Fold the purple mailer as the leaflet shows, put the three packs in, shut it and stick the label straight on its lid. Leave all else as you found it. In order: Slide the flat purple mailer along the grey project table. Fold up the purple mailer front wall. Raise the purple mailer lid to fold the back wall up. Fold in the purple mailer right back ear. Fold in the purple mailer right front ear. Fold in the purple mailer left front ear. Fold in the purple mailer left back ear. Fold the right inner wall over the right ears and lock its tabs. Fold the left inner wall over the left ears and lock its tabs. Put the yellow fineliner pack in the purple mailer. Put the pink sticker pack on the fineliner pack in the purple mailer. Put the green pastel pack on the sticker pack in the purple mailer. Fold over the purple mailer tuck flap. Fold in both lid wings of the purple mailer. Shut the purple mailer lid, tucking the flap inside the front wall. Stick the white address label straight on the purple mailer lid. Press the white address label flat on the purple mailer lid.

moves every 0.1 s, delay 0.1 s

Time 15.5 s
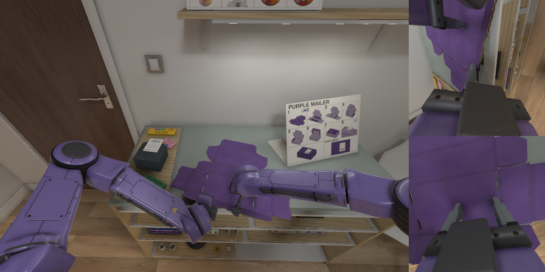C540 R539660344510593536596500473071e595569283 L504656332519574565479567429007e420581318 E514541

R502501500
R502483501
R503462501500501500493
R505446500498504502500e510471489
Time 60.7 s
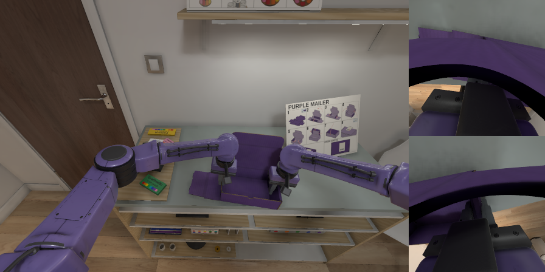C540 R572657344497600501599503484023e605564276 L519655354499600500598501483002e443587321 E514541

R501503500499500499507
hold
R501503500499500499490
R501502500
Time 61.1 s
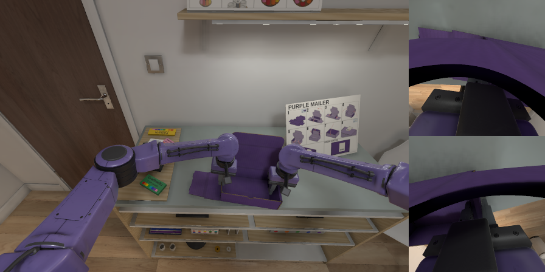C540 R572657344499600500599501483023e605564276 L519655354499600500598501483002e443588321 E514541

R501502500499500498490
R501502500499500498490
R501502500499500498490
hold
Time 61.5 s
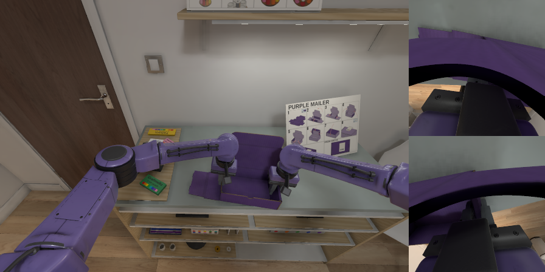C540 R572657344498600501599502483020e605564276 L519655354499600500598501483002e443587321 E514541

hold
hold
hold
R501503500499500497510
hold
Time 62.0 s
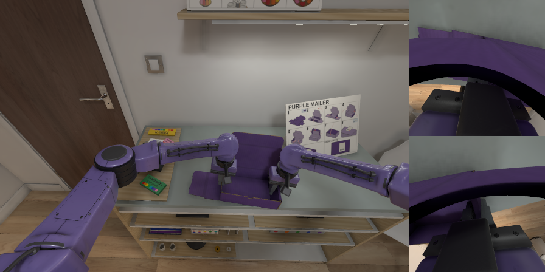C540 R572657344498600501599503483020e605565276 L519655354499600500598502483002e443587321 E514541

hold
R500501500500500498470
R500500500500500499500
hold
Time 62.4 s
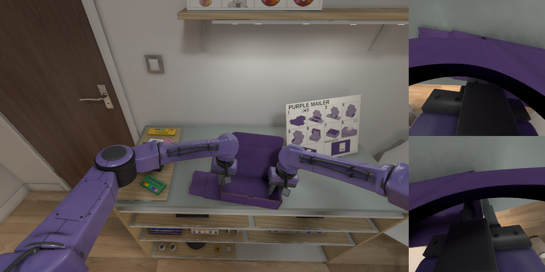C540 R572658343500600500599500483023e605564276 L519655354499600500598501483002e443587321 E514541

hold
R500500500
hold
hold
hold
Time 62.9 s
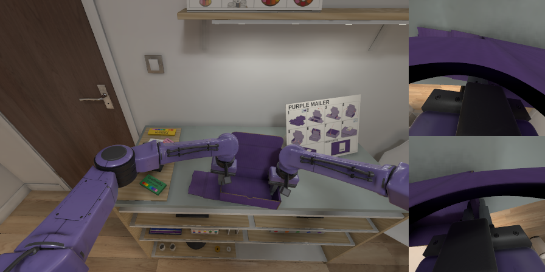C540 R572658343499600500599501483015e605564276 L518655354498600500598502483002e443587321 E514541

R500501500500500499510
R500501500500500499507
hold
R501501500499500499476
hold
